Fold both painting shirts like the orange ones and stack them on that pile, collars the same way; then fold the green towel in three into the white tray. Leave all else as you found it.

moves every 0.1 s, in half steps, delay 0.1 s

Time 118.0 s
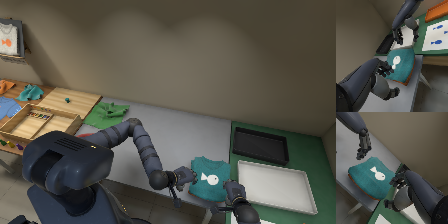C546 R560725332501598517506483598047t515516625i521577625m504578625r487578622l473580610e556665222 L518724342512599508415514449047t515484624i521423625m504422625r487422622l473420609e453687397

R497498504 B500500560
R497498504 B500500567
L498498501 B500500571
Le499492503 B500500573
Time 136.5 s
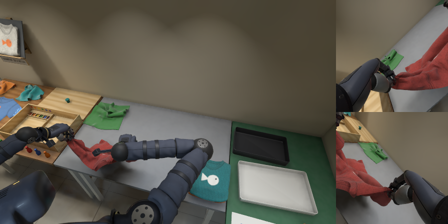C546 R447709380499599513491486599000t516543623i521557626m504553625r487548622l472550609e531669351 L370708397506599513455514412000t516456622i521443626m504447624r487451621l472449609e307668306

R558510503e553488447 L531512511
R561514504 L532514510
R562516506 L534516509
R561522504 L534520509
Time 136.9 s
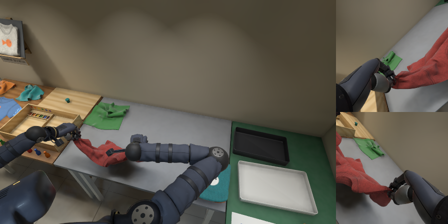C546 R460711382499599514491486599000t516543623i521557626m504553625r487548622l472550609e543667339 L377711399506599512455514412000t516456622i521443626m504447624r487451621l472449609e311669311

R559524500 L533524507e518506517
R554526499 L531526506
R547528500 L527528504
R542532498 L525532500
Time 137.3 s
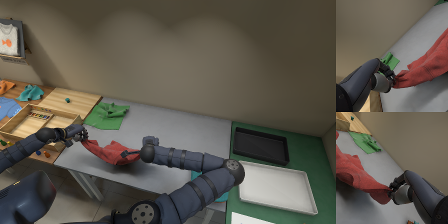C546 R473716382499599514491486599000t516543623i521557626m504553625r487548622l472550609e553666326 L385716401506599513455514412000t516456622i521443626m504447624r487451621l472449609e315671315

R535534497 L522534499
R527536495500502500500 L519536497500502500500
R521540493498502501500 L516540496498502501500
R520546494497502499500 L515546494496502502500
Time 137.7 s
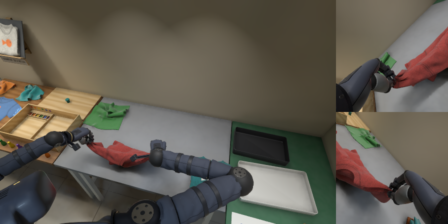C546 R480724382499599513492486599000t516543623i521557626m504553625r487548622l472550609e557665318 L390724401506599512455514412000t516456622i521443626m504447624r487451621l472449609e318675317

R520550494497502499500 L513548495498504501500
R515554494497502499500 L512552496498504501500
R512556493498502501500 L512554496498502501500e514520506
R509556491498502501500 L509556495498502501500
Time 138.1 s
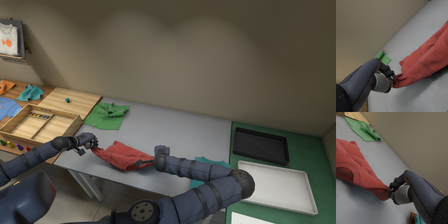C546 R484735381499599511493489599000t516543623i521557626m504553625r487548622l472550609e557666317 L393734400506599510452512413000t516456622i521443626m504447624r487451621l472449609e321681318

R507554492497502499500 L506554494498502501500
R503552494497502499500 L504552495498502501500
R502548495 L504546495
R501544493 L503542496498502501500
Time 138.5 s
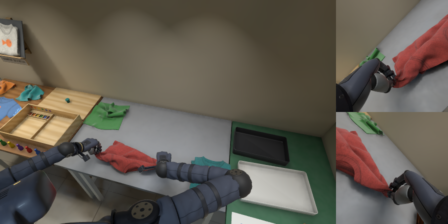C546 R486747379499600510494490599000t516543623i521557626m504553625r487548622l472550609e556669319 L394746399505600509451510413000t516456622i521443626m504447624r487451621l472449609e324686318

R499538494498502501500 L501534497
R500522496 L499520498
hold
hold
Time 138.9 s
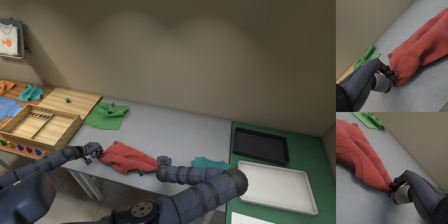C546 R486755378499600509495491600000t516543623i521557626m504553625r487548622l472550609e555672321 L395754398505600508450509414000t516456622i521443626m504447624r487451621l472449609e325690318

hold
hold
Lr500499500
Lt501494498i500507497m500499500r500494501l499495501
Lt500509501i500496499m500490501r500485501l499487501
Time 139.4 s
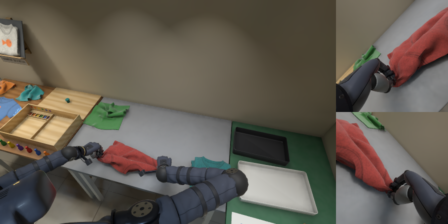C546 R486755378499600509495491600000t516543623i521557626m504553625r487548622l472550609e555672321 L395754398505600508450509414000t516456622i521443626m504447624r487451621l472449609e325690318

Lt499519502i500488499m500486500r500483500l500484500
Lt499521503i500487500m500485501r501488499l501485500
Lt499513501r500491499
Ll501495500
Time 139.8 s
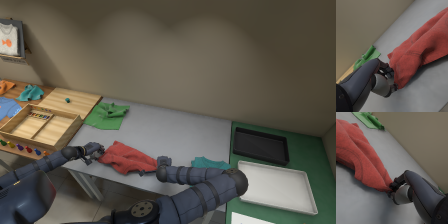C546 R486755378499600509495491600000t516543623i521557626m504553625r487548622l472550609e555672321 L395754398505600508450509414027t515474624i521432625m504432625r488433621l472431610e325690318

Lt500501500m500499500
hold
hold
L499490498l500499500
L496478497t500501500i500499500m500499500r500499500l500498500
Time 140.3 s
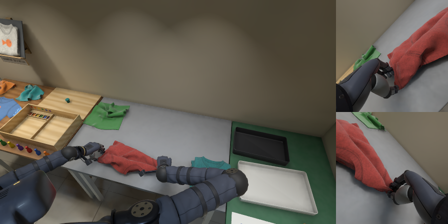C546 R486755378499600509495491600000t516543623i521557626m504553625r487548622l472550609e555672321 L395754398505600508450509414032t515477624i521430625m504430625r487429621l473428610e325690318

L495472498
L494470497t500502500i500499500m500498500
L495466496e489478501
L496468493i500499500r500499500l500499500e489476501
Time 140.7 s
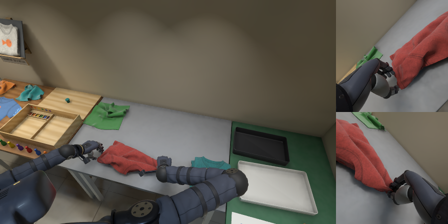C546 R486755378499600509495491600000t516543623i521557626m504553625r487548622l472550609e555672321 L394748398504600508450509414034t515477624i521429625m504429625r487428621l473426610e323687317

L496474493i500499500
L497478490t500501500i500498500m500499500r500498500l500498500
L504482486500498500500i500499500
L512484485t500502500i500499500m500499500
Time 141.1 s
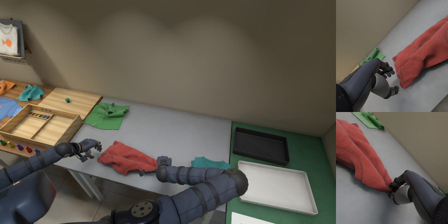C546 R486755378499600509495491600000t516543623i521557626m504553625r487548622l472550609e555672321 L393742396505600508450509414036t515478624i521428625m504428625r487427621l473425610e321683317

L523488479500498500500
L531488477500496500500i500499500m500499500r500499500l500499500
L540492472
L547492469498498501500i500499500m500499500
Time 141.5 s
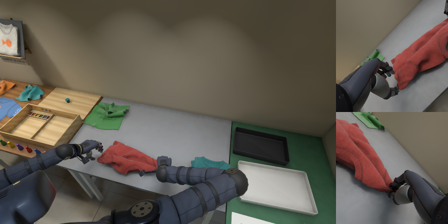C546 R486755378499600509495491600000t516543623i521557626m504553625r487548622l472550609e555672321 L398739392504600508452509413038t514480624i521427625m504427625r487426621l473424610e321683317

L552494466
L553496467500498500500t501501500l500499500
L552498470
L549498472500498500500i500499500m500499500r500499500e524506515
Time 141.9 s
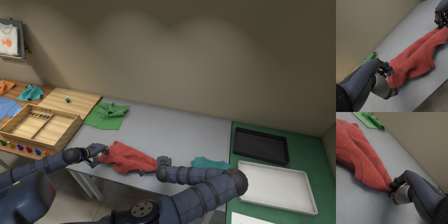C546 R486755378499600509495491600000t516543623i521557626m504553625r487548622l472550609e555672321 L409738385504600508453509412040t515480624i521426625m504426625r487425621l473423610e325686319

L544498472t500501500
L538498478500498500500
L522500486
hold
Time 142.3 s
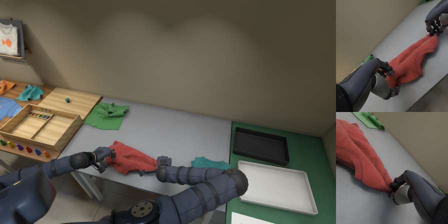C546 R486755378499600509495491600000t516543623i521557626m504553625r487548622l472550609e555672321 L418737379504600508455509411041t515481624i521425626m504425626r487424621l473423610e330688322

hold
hold
hold
R500500500 L496506497505502497500t500498500i500501500m500501500r500501500
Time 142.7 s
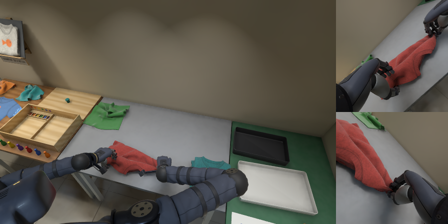C546 R486755378499600509495491600000t516543623i521557626m504553625r487548622l472550609e555672321 L419738378504600508455509411042t515482624i521425626m504425626r487424621l473423610e331688322

L492512493511504492500t500499500r500502500l500502500
L490516489515504490500t500494499i500503499m500502499
L490518489517504489500t500498500i500503500m500503500r500502500l500501500
L493520490519506488500t500494499i500503499m500502499l500502500
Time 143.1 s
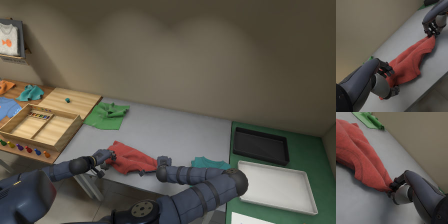C546 R486755378499600509495491600000t516543623i521557626m504553625r487548622l472550609e555672321 L418740378509598515454517413038t515479624i521426625m504426625r487426621l473424610e327692318

L494520492520508487500t500499500i500502500m500502500r500503500
L494522492522508486500t500497500l500503500
L491522491524506485500t500492499i500504500m500502500r500503500l500504500
L492522493525506482500t500501500i500499500m500499500
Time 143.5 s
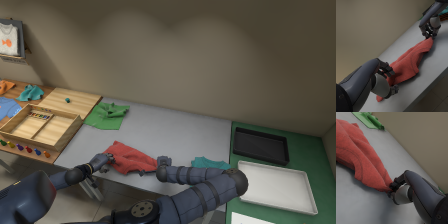C546 R486755378499600509495491600000t516543623i521557626m504553625r487548622l472550609e555672321 L417744376519594529452535420032t515476624i521429625m504428625r487429621l473426610e322700309

L494524494526508482500t500496499i500502500m500502500r500503500l500503500
L495524496527508483500t500501501m500503501
L498522496527508483500t500499501i500503501m500504501r500503500l500502500
L497522499524506485500t500502501i500500501m499500500
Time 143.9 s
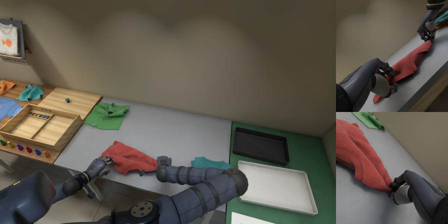C546 R486755378499600509495491600000t516543623i521557626m504553625r487548622l472550609e555672321 L416748375532583545453556432026t515472623i521431625m504430625r487432621l473430610e321713295

L500522500519504488500t500493499i500504499m500502499
L506520506513502491500t499500500i500502500m500501500
L508516511508500494500t500495499i500504499m500503500
L509508513t500503500i500500501
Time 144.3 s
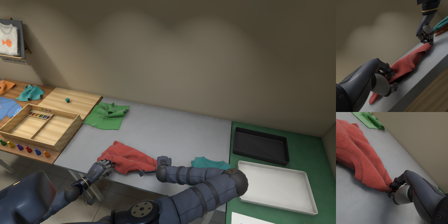C546 R486755378499600509495491600000t516543623i521557626m504553625r487548622l472550609e555672321 L417753376541572555456569442021t515469624i521434625m504433625r487434621l473431610e328726282

L509502513502500499500m500501500
L509498513t500503501i500499500
L511498512
L511500512
